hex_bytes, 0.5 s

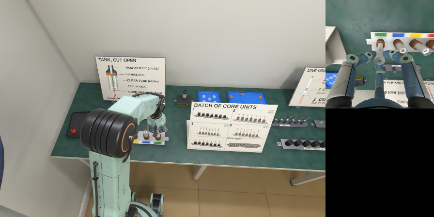R -43 865 424, 2 100 -2, -84 2 54, 19, tips 0 -18 146, 15 9 146, -15 8 146. Base. Camera 996, -1 84 54, 100 2 0

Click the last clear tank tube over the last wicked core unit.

80080084B800800800F92800800800800800800800800800800800800
